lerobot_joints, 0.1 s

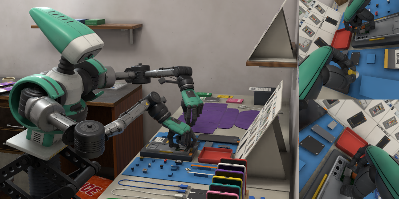R joints 90 29 -76 108 39 -87 74, 576 -5 23, 7 3 -100, 100 0 7, 16, tips 18 25 106, 17 68 108, 7 44 67, -10 41 60, -22 40 55. L joints 95 60 -70 104 95 -65 -13, 562 163 73, 0 -1 -100, -57 82 0, 4, tips 15 -36 125, 25 -55 126, 6 -56 125, -10 -43 56, -22 -41 51. Torso joints 130. Base. Camera 907 -1483 614, -29 92 -25, 96 29 -2
{"right_j1.pos": 90.1, "right_j2.pos": 28.6, "right_j3.pos": -76.2, "right_j4.pos": 107.6, "right_j5.pos": 38.6, "right_j6.pos": -86.7, "right_j7.pos": 74.3, "right_grip.pos": 16, "right_thumb_x.pos": 17.5, "right_thumb_y.pos": 25.2, "right_thumb_z.pos": 106.4, "right_index_x.pos": 17.0, "right_index_y.pos": 68.0, "right_index_z.pos": 108.2, "right_middle_x.pos": 6.5, "right_middle_y.pos": 43.7, "right_middle_z.pos": 67.2, "right_ring_x.pos": -9.5, "right_ring_y.pos": 40.5, "right_ring_z.pos": 60.3, "right_little_x.pos": -22.0, "right_little_y.pos": 39.9, "right_little_z.pos": 55.2, "left_j1.pos": 95.2, "left_j2.pos": 59.6, "left_j3.pos": -70.3, "left_j4.pos": 104.3, "left_j5.pos": 95.1, "left_j6.pos": -64.8, "left_j7.pos": -12.8, "left_grip.pos": 4, "left_thumb_x.pos": 15.3, "left_thumb_y.pos": -36.2, "left_thumb_z.pos": 124.7, "left_index_x.pos": 24.9, "left_index_y.pos": -55.0, "left_index_z.pos": 125.7, "left_middle_x.pos": 5.9, "left_middle_y.pos": -55.8, "left_middle_z.pos": 125.2, "left_ring_x.pos": -10.1, "left_ring_y.pos": -43.4, "left_ring_z.pos": 55.7, "left_little_x.pos": -21.9, "left_little_y.pos": -41.4, "left_little_z.pos": 50.8, "t1.pos": 130.0, "forward.pos": 0.0, "left.pos": 0.0, "turn_left.pos": 0.0}

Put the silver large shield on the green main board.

{"right_j1.pos": 90.6, "right_j2.pos": 27.5, "right_j3.pos": -75.8, "right_j4.pos": 105.3, "right_j5.pos": 40.0, "right_j6.pos": -86.9, "right_j7.pos": 72.7, "right_grip.pos": 15, "right_thumb_x.pos": 17.5, "right_thumb_y.pos": 26.2, "right_thumb_z.pos": 106.4, "right_index_x.pos": 16.9, "right_index_y.pos": 68.1, "right_index_z.pos": 108.2, "right_middle_x.pos": 6.5, "right_middle_y.pos": 43.7, "right_middle_z.pos": 70.2, "right_ring_x.pos": -9.5, "right_ring_y.pos": 40.5, "right_ring_z.pos": 62.3, "right_little_x.pos": -21.0, "right_little_y.pos": 39.9, "right_little_z.pos": 56.7, "left_j1.pos": 95.2, "left_j2.pos": 59.5, "left_j3.pos": -70.3, "left_j4.pos": 104.2, "left_j5.pos": 95.1, "left_j6.pos": -64.8, "left_j7.pos": -12.9, "left_grip.pos": 0, "left_thumb_x.pos": 17.7, "left_thumb_y.pos": -48.2, "left_thumb_z.pos": 120.9, "left_index_x.pos": 22.4, "left_index_y.pos": -46.5, "left_index_z.pos": 122.7, "left_middle_x.pos": 5.7, "left_middle_y.pos": -50.6, "left_middle_z.pos": 122.4, "left_ring_x.pos": -10.4, "left_ring_y.pos": -43.0, "left_ring_z.pos": 55.7, "left_little_x.pos": -21.2, "left_little_y.pos": -40.6, "left_little_z.pos": 51.6, "t1.pos": 130.0, "forward.pos": -0.1, "left.pos": 0.0, "turn_left.pos": 0.0}
